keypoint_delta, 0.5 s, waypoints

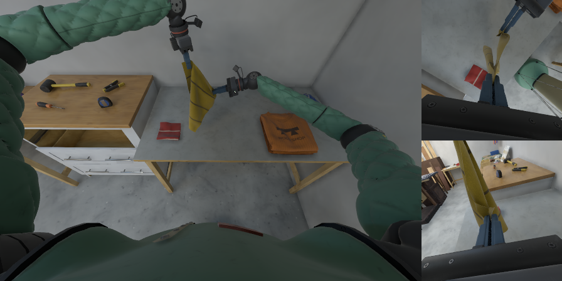R 23 460 681, -95 30 1, 1 0 100, 2. L -101 305 651, 12 99 5, 39 0 -92, 2. Base. Head 0 53. Camera 1552, 0 80 60, 100 0 0

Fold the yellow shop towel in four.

R507513502500500480500500519 L510494521499500498510500491 B500500500 E500500
